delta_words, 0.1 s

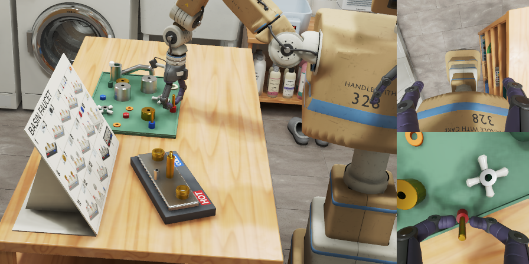R -9 922 1818, 0 100 0, 50 0 87, 19, tips 0 -18 130, 0 17 131. L 518 624 1326, 0 100 0, -99 0 13, 126, tips 0 75 146, 0 -74 147. Base. Camera 1810, 4 48 87, 100 -8 0

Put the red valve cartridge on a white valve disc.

R right 0 tipaway 0 close 2t500502500i500498500 L right 0
